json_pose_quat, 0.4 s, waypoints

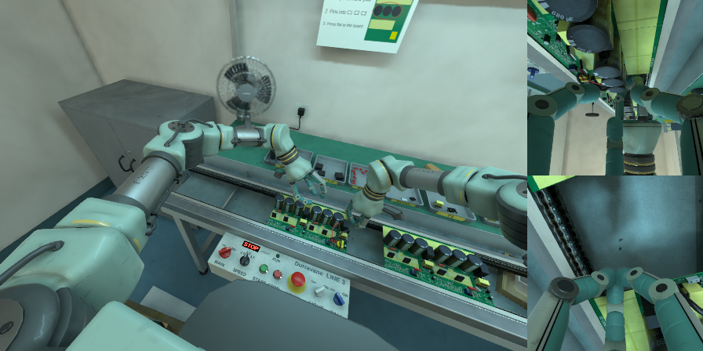R 604 -90 79, 0 0 -100, -68 73 0, 0, tips 0 -7 147, 6 4 148, -7 4 147. L 584 69 168, -11 -67 -73, 92 22 -34, 36, tips 0 26 147, 23 -13 147, -22 -13 147. Base. Head 22 42. Camera 105 75 669, 68 26 -68, 38 -93 3
{"right": {"position": [0.604, -0.090, 0.079], "rotation": [0.002, -0.368, 0.930, 0.000], "gripper": 0.000, "thumb": [0.000, -0.007, 0.147], "index": [0.006, 0.004, 0.148], "middle": [-0.007, 0.004, 0.147]}, "left": {"position": [0.584, 0.069, 0.168], "rotation": [0.158, 0.530, 0.764, -0.332], "gripper": 0.036, "thumb": [0.000, 0.026, 0.147], "index": [0.023, -0.013, 0.147], "middle": [-0.022, -0.013, 0.147]}, "base": [0.000, 0.000, 0.000], "head": [0.385, 0.734]}

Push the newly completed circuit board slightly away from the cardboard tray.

{"right": {"position": [0.603, -0.078, 0.079], "thumb": [0.000, -0.003, 0.145], "index": [0.000, 0.000, 0.144], "middle": [0.000, 0.000, 0.144]}, "head": [0.384, 0.734]}
